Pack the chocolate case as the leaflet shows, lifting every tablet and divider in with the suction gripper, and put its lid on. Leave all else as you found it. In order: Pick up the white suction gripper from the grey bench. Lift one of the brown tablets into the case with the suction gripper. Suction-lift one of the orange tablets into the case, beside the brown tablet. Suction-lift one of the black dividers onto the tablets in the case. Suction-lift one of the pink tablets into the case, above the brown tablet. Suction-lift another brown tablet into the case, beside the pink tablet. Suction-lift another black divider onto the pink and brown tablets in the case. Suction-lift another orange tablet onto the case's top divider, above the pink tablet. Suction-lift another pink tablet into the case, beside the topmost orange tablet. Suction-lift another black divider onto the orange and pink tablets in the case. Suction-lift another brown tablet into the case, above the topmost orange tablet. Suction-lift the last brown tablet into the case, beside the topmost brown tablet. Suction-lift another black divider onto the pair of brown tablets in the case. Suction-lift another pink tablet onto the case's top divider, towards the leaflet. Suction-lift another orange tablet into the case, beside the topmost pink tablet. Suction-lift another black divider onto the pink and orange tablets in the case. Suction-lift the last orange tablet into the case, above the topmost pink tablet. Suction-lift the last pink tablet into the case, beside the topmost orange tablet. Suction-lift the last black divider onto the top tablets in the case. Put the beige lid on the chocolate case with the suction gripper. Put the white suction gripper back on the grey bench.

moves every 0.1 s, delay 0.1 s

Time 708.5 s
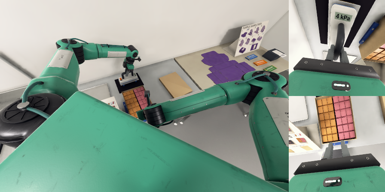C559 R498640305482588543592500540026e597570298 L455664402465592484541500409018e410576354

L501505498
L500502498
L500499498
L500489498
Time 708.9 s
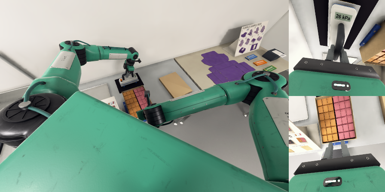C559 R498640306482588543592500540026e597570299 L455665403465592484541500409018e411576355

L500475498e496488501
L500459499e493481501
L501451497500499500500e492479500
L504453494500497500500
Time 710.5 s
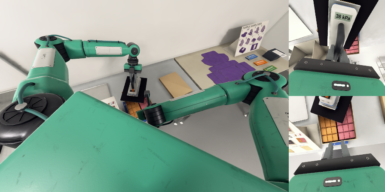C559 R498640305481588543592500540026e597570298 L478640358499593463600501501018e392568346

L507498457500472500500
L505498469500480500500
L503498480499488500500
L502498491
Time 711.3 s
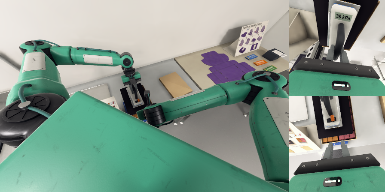C559 R498640306482588543592500540026e597570298 L481640341514593466592501539018e385569342

R504499500 L513500490501500504500
R505499502 L516501488501500505500e521501514
R504500505 L516501488502500505500
R497503512 L511500491
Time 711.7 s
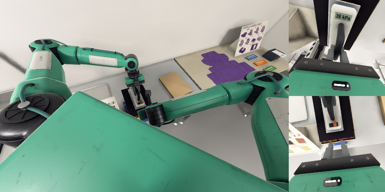C559 R500640307482588543592500539026e599570298 L487641337507594468592506539018e393570347

R491508521 L504500494
R487517527 L498503498499500497500
R487524528 L496506500499500495500
R491520519 L496506500499500495500
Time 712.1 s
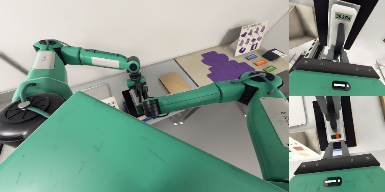C559 R495648319482589543592500540026e594573299 L487644336511594467592503539018e392571346

R495511509 L498504499499500496500
R494504500
R490500495
R490499494
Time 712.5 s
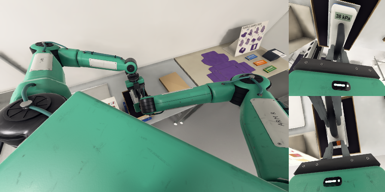C559 R491651321482588543592500540026e590575300 L486645336514593466592500539018e389572345

R493499495
R497499497
hold
hold
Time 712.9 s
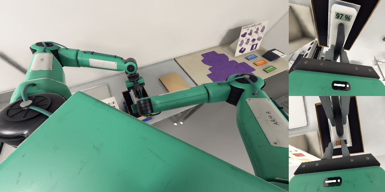C559 R489651320482588543592500540026e589576301 L486645336514593466592500539018e390572345

R501493498e502501499 L500492499
R502487499e503495500 L500486499
R508485501e508490499 L500484498
R514487504 L500486498
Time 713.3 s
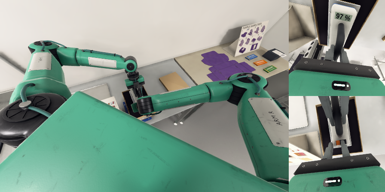C559 R491646320482588543592500540026e591573300 L486641336514593466592500539018e389570344

R516492505 L501491499
R514497504 L501496499
R509499500
R505500493
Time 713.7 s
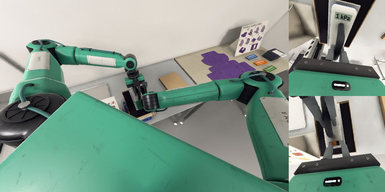C559 R496645322481588543592500540026e596571299 L486639336514593466592500539018e389570344

R507499481
R512499470
R514499467 L500497500
R513500470 L500497504500499500500
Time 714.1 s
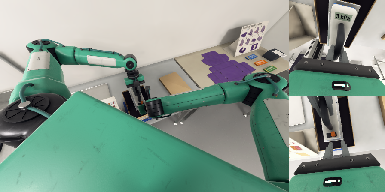C559 R500645312481588543592500540026e600572297 L486639337514593466592500539018e389570344

R508499481 L499498510
R504498493 L500498515500499500500
R502496499 L507498521501498500500
R503494500 L516498526501498499500e518500511
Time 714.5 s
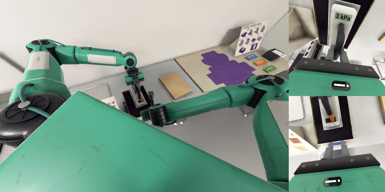C559 R503644308481588543592500540026e602572296 L487639344515593467591500541018e390570345

R504493500 L524497529e525500515
R505493500 L527497530500498500500e529501516
R504493499 L526497527
R503494499 L521498522501499500500
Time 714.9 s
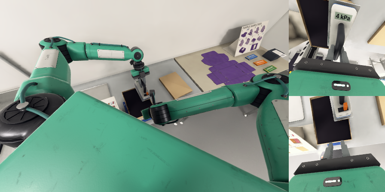C559 R504641308481588543592500540026e603570295 L497640357516593466590500543018e401570351

R502495499 L513497514501499499500
R501496499 L506497506
L502498501
L501498499
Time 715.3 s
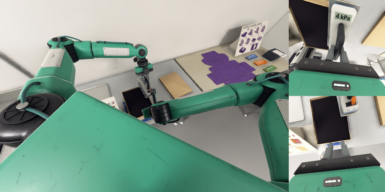C559 R505640308482588543592500539026e604568295 L501640361517593467590499544018e404571353

hold
L501497499
hold
B504496500
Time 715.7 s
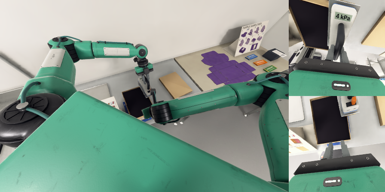C559 R505640308481588543592500540026e604568295 L501640361517593467590499544018e404571353

B512489500
B520481501
B528474501
B535468501
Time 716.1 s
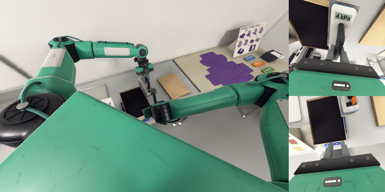C559 R506640309482588543592500539026e606568295 L502640362517593467590499544018e407571354

B541463501
B544459502
B546457502
B548456502
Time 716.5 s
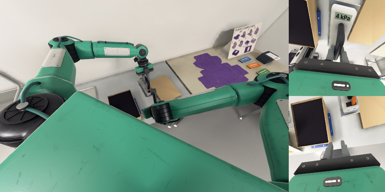C559 R505640308482588543592500539026e605568295 L501640361517593467590499544018e405571353

B547456501
B545458501
B542462501
B536467501
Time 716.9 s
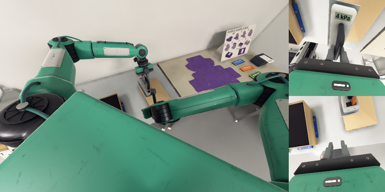C559 R504640308481588543592500540026e603568295 L500640361517593467590499544018e403571353

B530472501
B523479501
B515486501
hold
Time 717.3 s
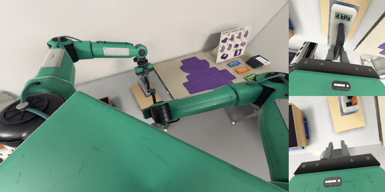C559 R504640308481588543592500540026e602568294 L500640361517593467590499544018e403571352

hold
hold
hold
hold
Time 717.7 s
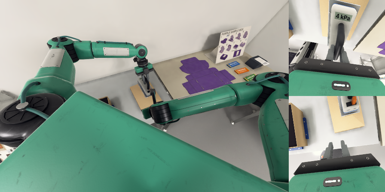C559 R505640308482588543592500540026e605569295 L501639361517593467590499544018e405571353

hold
hold
hold
hold
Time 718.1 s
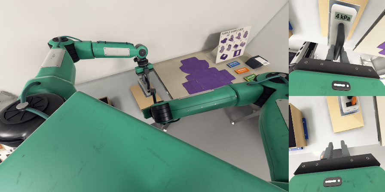C559 R505640308481588543592500540026e604568295 L501640361517593467590499544018e404571353

R500499498 L501506499
L503516499
L503522499
L502523499
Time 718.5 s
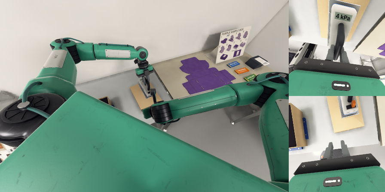C559 R505640308481588543592500540026e604568295 L502646361517593467590499544018e406574353

L501517498
L499509498
L500502498
L500499498
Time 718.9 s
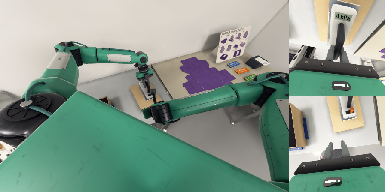C559 R505640308482588543592500540026e604568295 L502652361517593467590499544018e407577353

hold
hold
L499502501
L497507503501499501500
L497514502
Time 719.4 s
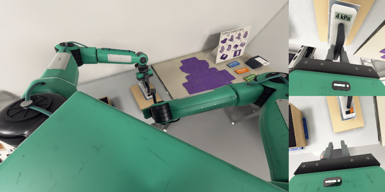C559 R505640308481588543592500540026e604568295 L501654362517593467590499544018e407578353

L499518501
L500514499
L501507499e504502501
Le504499502
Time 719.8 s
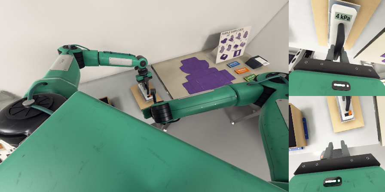C559 R505640308481588543592500540026e604568295 L500661363516593468590500544018e408580352

L500498498
L498490495
L494479491500501500500
L486464481500503500500
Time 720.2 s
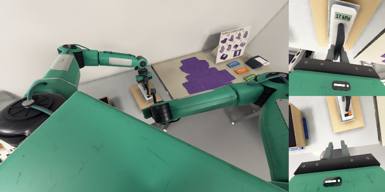C559 R505640308481588543592500540026e604568295 L500658361516593468590500544018e406578352

L479454472500505500500
L480453473500505500500
L486457480e483481494
L493468489499502501500e492485498
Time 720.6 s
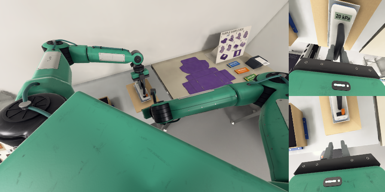C559 R505640308481588543592500540026e605568295 L492640352514593467592500539018e396570349

L499480496
L501490499
L501495499
hold
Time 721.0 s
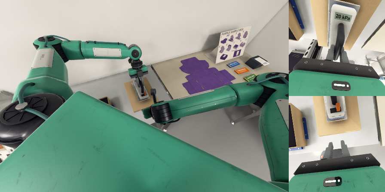C559 R505640308481588543592500540026e604569295 L491634350513593466593501538018e395568348

hold
hold
hold
B499501500
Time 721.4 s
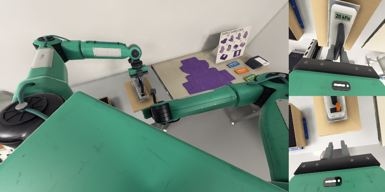C559 R505640308481588543592500540026e604569295 L491634350513593466593501538018e395568348

B494505500
B485513500
B476520500
L495496497501500499500 B469527500
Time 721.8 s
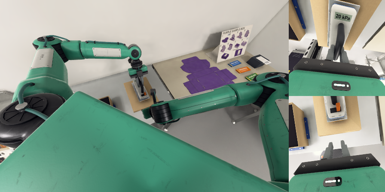C559 R504640308481588543592501540026e602568294 L490634350513593466593501538018e392568347

L496497497 B463532500
B457537500
B453540501
B451542501
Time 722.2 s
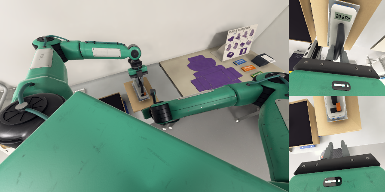C559 R505640308481588543592500540026e604569295 L491634350514593466593500538018e394568348

B451542501
B451542500
B453540500
B457537501
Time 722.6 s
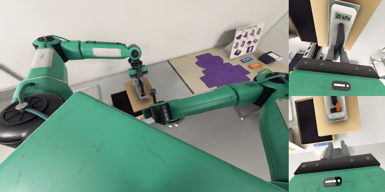C559 R505640308482588543592500540026e605569295 L491634350514593466593500538018e395568348

B464531501
B471525500
B478519500
B486512500
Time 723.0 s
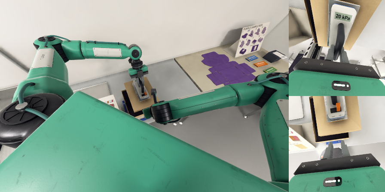C559 R506640309482588543592500539026e606569295 L492634351514593466593500538018e396568349

hold
hold
hold
hold
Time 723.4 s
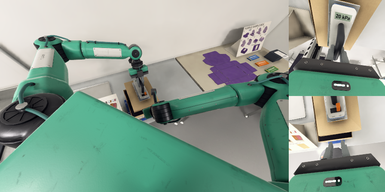C559 R505640308481588543592500539026e605568294 L491634350513593466593500538018e395568348

hold
hold
hold
hold
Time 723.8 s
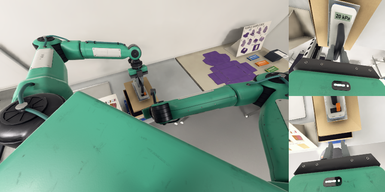C559 R505640308482588543592500540026e605569295 L491634350514593466593500538018e395568348

L501498498
R499499498 L498497491
R496499497500501500500 L494497484
R495499496 L492497480
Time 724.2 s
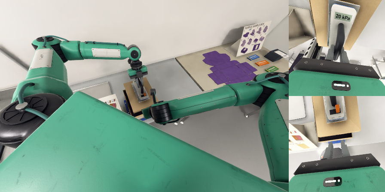C559 R504640308482588543592500539026e603569295 L490634347514593466593500538018e392568347

R496499496500502500500 L493498479
R499500497 L496499485500501501500
R500502499 L498500491
R499506505 L500504495
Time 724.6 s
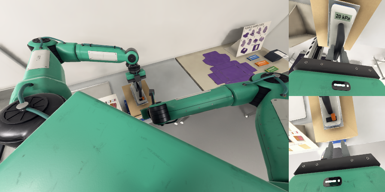C559 R503641308483589543593500537026e602570296 L488634341513593466593501537018e391568346

R495509512 L500509498
R490512524 L500513499
R486514534 L500515499
R487512533 L500513499
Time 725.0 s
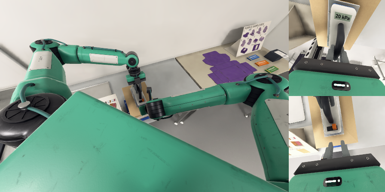C559 R499646318483589543593500537026e598572298 L488641341513593466593501537018e391571346

R490508525 L500508499
R492503512 L500503499
R493500501
R490500496 L501501499
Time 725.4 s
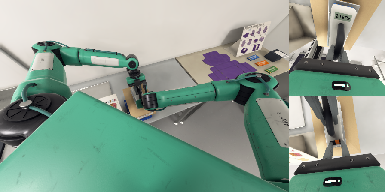C559 R495649325483589543593500538026e594573300 L488643341514593466593500537018e391572346

R487500494
R490499495
L501500499500500500500
hold
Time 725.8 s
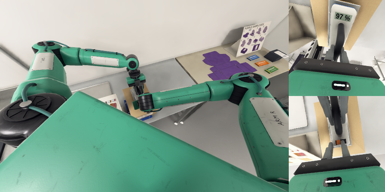C559 R491649324483588543593500537026e590574301 L488643341513593466593500537018e392572346

hold
hold
R499499498
hold
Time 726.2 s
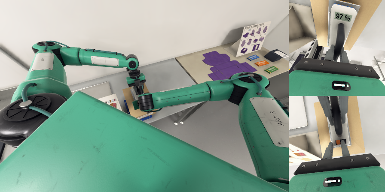C559 R491649324482588543593500537026e590574301 L488643341513593466593500537018e391572346

R500499497
R502499495
R505499487
R509499477
